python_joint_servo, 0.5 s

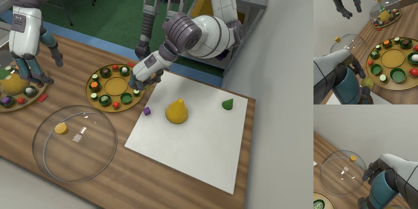R joints 89 28 -55 95 -140 88 -134, 840 -54 237, 0 0 -100, 100 9 0, 48, tips 21 24 153, 34 92 155, 9 92 154. L joints 51 33 -17 110 53 -85 -11, 701 202 103, -1 0 -100, -74 67 1, 13, tips 25 -34 133, 26 -80 135, 9 -56 78. Torso joints 464. Base. Camera 1049 360 624, -47 -15 -87, -35 94 3
right.servo_j([1.560, 0.486, -0.961, 1.666, -2.443, 1.532, -2.341])
right.gripper.move(0.048)
right.move_thumb(0.021, 0.024, 0.153)
right.move_index(0.034, 0.092, 0.155)
right.move_middle(0.009, 0.092, 0.154)
left.servo_j([0.896, 0.582, -0.305, 1.913, 0.917, -1.486, -0.192])
left.gripper.move(0.013)
left.move_thumb(0.025, -0.034, 0.133)
left.move_index(0.026, -0.080, 0.135)
left.move_middle(0.009, -0.056, 0.078)
torso.move(0.464)
base.move(0.000, 0.000, 0.000)

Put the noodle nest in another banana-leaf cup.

right.servo_j([1.561, 0.486, -0.961, 1.668, -2.444, 1.533, -2.339])
right.move_thumb(0.022, 0.024, 0.153)
right.move_index(0.034, 0.092, 0.154)
right.move_middle(0.009, 0.092, 0.155)
left.servo_j([0.970, 0.458, -0.433, 1.739, 0.902, -1.407, -0.346])
left.gripper.move(0.000)
left.move_thumb(0.024, -0.039, 0.132)
left.move_index(0.027, -0.073, 0.133)
